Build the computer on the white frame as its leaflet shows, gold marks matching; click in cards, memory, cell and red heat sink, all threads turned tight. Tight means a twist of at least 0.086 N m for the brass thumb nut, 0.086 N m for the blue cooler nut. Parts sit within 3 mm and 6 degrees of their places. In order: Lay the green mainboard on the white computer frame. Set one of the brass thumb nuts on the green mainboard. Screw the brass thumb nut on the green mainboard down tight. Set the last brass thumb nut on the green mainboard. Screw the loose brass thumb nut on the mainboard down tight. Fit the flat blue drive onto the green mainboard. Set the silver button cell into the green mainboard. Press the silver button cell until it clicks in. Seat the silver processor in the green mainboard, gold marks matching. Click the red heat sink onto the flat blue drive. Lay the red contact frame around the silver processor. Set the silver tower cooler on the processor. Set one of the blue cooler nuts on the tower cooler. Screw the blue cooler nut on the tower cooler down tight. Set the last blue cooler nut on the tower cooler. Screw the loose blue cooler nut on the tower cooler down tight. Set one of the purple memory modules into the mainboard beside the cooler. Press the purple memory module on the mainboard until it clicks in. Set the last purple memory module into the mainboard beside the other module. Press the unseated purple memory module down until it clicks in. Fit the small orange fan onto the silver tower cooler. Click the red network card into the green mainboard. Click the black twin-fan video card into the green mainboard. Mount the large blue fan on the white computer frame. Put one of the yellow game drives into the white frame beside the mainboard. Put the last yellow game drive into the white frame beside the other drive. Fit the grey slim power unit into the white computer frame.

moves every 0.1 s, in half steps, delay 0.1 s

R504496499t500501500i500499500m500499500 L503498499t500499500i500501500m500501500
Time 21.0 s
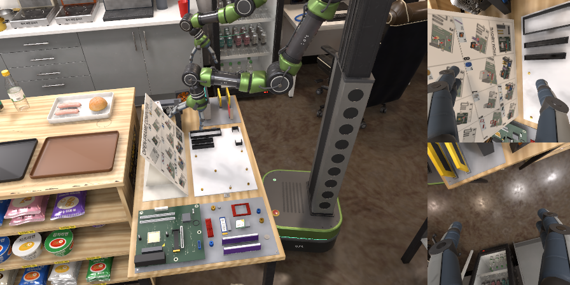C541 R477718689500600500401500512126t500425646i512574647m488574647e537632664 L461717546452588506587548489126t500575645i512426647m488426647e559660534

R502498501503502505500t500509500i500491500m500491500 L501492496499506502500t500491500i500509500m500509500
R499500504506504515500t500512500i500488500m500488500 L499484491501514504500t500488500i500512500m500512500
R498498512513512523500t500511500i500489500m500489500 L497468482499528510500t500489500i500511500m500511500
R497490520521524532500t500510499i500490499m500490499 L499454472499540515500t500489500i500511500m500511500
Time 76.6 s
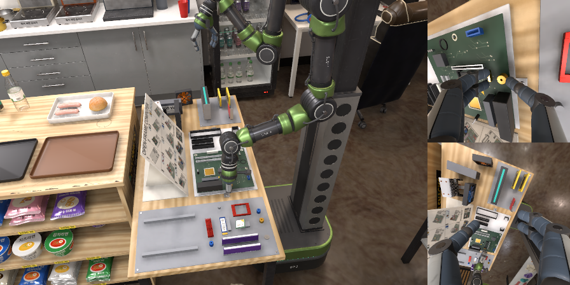C541 R484662618500600500586500550065t500458645i512540646m488540646e559666605 L509754485505593537487537408028t500521645i512476647m488477646e588665495

L494500536
L476500532
L461500521
L451502507
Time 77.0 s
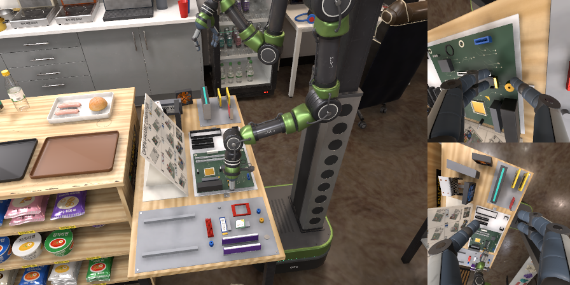C541 R486662617500600500586500551065t500458645i512540646m488540646e559666605 L511754488506593536488536408036t500529646i512476647m488477646e590665494

L454502483t500492500
L476504466t500487499
L520502472t500487498
L547498492t500491498
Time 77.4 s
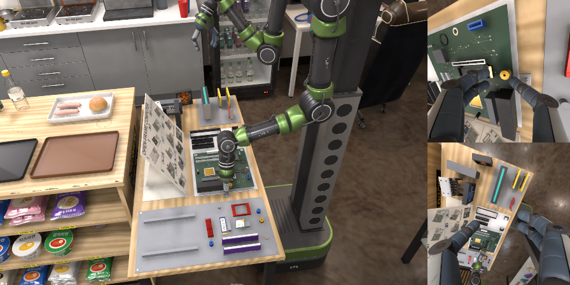C541 R485662618500600500586500550065t500458645i512540646m488540646e559666605 L505754485505593537487537408031t500524646i512476647m488477646e585666494

L544498515t500499500
L521498531t500503500
L494500536t500502500
L476500532
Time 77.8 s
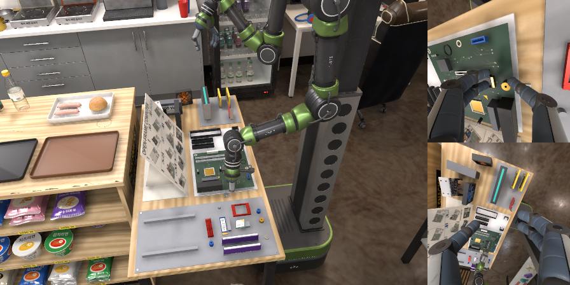C541 R486662618500600500586500550065t500458645i512540646m488540646e559666605 L511754487505593537486537408032t500525646i512476647m488477646e591665495

L461500521
L451502507t500494500
L454502483t500492500
L476504466t500488499
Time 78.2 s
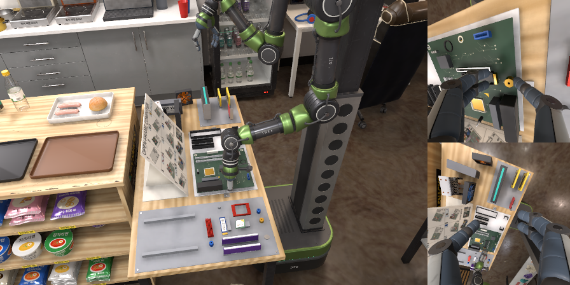C541 R486662617500600500586500550065t500458645i512540646m488540646e559666605 L507753488504593536488536408040t500533647i512476647m488477646e588665494

L520502472t500487498
L547500492t500491498
L544498515t500500499
L521498531t500502500
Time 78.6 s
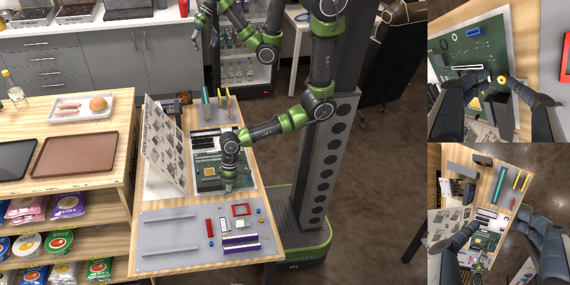C541 R484663618500600500586500550065t500458645i512540646m488540646e559666605 L509754485505593537487537408028t500522645i512476647m488477646e588665495

L494498536t500502500
L476500532
L460500520
L449502506t500494500
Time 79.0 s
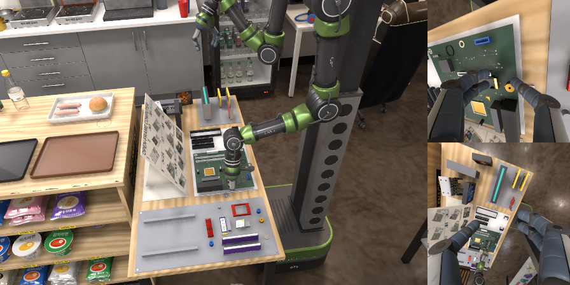C541 R486662617500600500586500551065t500458645i512540646m488540646e559666605 L511754488506593536488536408036t500529646i512476647m488477646e590665494

L452502482t500493500
L465502465t500490499
L490504466t500488498
L500498477t500491498
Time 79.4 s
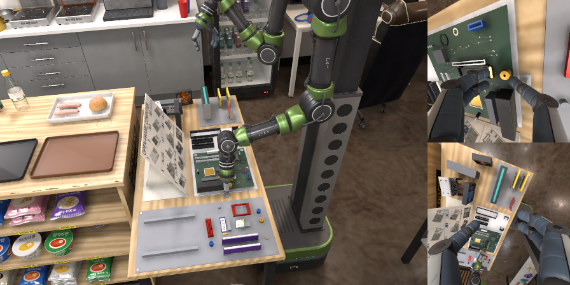C541 R485662618500600500586500550065t500458645i512540646m488540646e559666605 L505754485505593537487537408031t500524646i512476647m488477646e585666494

Lt500499500
Lt500503501
Lt500504501
hold
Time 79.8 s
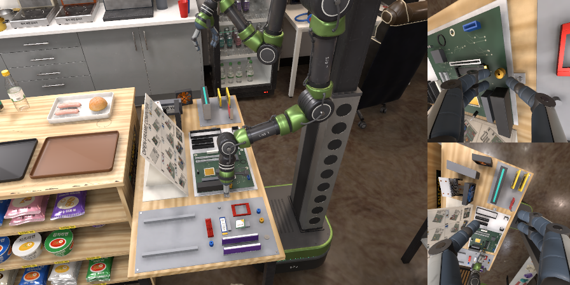C541 R485662618500600500586500550065t500458645i512540646m488540646e559666605 L505754483505593537486537408029t500522645i512476647m488477646e585666494

hold
Lt500501500
hold
hold
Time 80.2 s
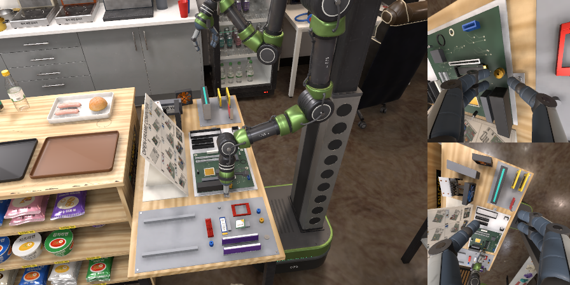C541 R485662618500600500586500550065t500458645i512540646m488540646e559666605 L505754483505593537487537408030t500524646i512476647m488477646e585666494

hold
hold
hold
hold
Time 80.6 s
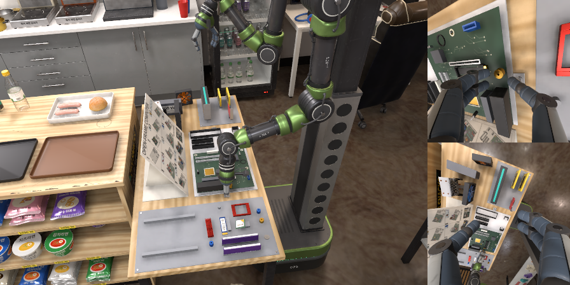C541 R485662618500600500586500550065t500458645i512540646m488540646e559666605 L505754483505593537486537408031t500524646i512476647m488477646e585666494

L503500499
hold
hold
hold
